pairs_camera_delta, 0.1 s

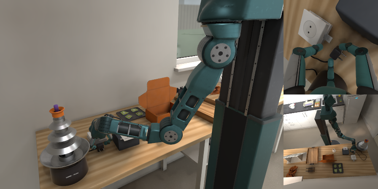R -225 248 945, -19 72 66, 48 66 -58, 51, tips 0 -33 153, 30 18 152, -29 17 152. Base. Camera 1387, -3 -93 -36

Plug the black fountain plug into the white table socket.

position x=+0 y=+0 z=+0 grip=-9 thumb thumb_x=+0 thumb_y=+5 thumb_z=+0 index index_x=-4 index_y=-3 index_z=+0 middle middle_x=+4 middle_y=-2 middle_z=+0 | base forward=+0 left=+0 turn_left=+0.0
